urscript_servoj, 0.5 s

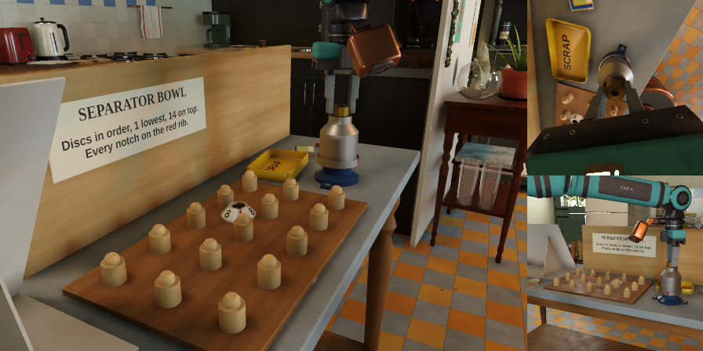R joints 61 3 95 0 82 -169, 365 -555 150, 0 0 -100, -95 -30 0, 32. Camera 334 259 306, 21 -91 -35, -98 -22 -1
servoj([1.0701, 0.0591, 1.6556, 0.0027, 1.4231, -2.9490])
rq_move(180)

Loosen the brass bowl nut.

servoj([1.0697, 0.0589, 1.6577, 0.0021, 1.4237, -2.9387])
rq_move(152)
